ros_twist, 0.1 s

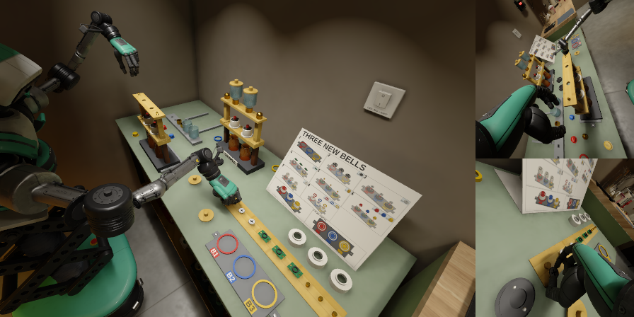R 625 -411 779, -1 1 -100, 44 -90 -1, 10, tips 17 29 107, 18 63 108, 6 44 64, -10 42 57, -22 42 52. L 522 238 1120, 2 -1 -100, -39 92 -2, 43, tips 15 -18 125, 24 -76 125, 7 -76 126, -10 -40 66, -22 -39 59. Base. Camera 298 -860 1443, 49 61 -62, 80 -60 4

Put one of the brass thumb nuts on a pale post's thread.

right_twist: {linear: {x: 0.041, y: -0.017, z: 0.004}, angular: {x: 0.00, y: 0.03, z: 0.67}}
right_gripper: {position: 0.000}
right_thumb: {thumb_x: 0.000, thumb_y: 0.000, thumb_z: 0.000}
right_index: {index_x: 0.000, index_y: 0.000, index_z: 0.000}
right_middle: {middle_x: 0.000, middle_y: 0.000, middle_z: 0.000}
right_ring: {ring_x: 0.000, ring_y: 0.000, ring_z: 0.000}
right_little: {little_x: 0.000, little_y: 0.000, little_z: 0.000}
left_twist: {linear: {x: 0.000, y: 0.000, z: 0.000}, angular: {x: 0.00, y: 0.00, z: 0.00}}
left_gripper: {position: 0.043}
left_thumb: {thumb_x: 0.000, thumb_y: 0.000, thumb_z: 0.000}
left_index: {index_x: 0.000, index_y: 0.000, index_z: 0.000}
left_middle: {middle_x: 0.000, middle_y: 0.000, middle_z: 0.000}
left_ring: {ring_x: 0.000, ring_y: 0.000, ring_z: 0.000}
left_little: {little_x: 0.000, little_y: 0.000, little_z: 0.000}
cmd_vel: {linear: {x: 0.000, y: 0.000}, angular: {z: 0.00}}
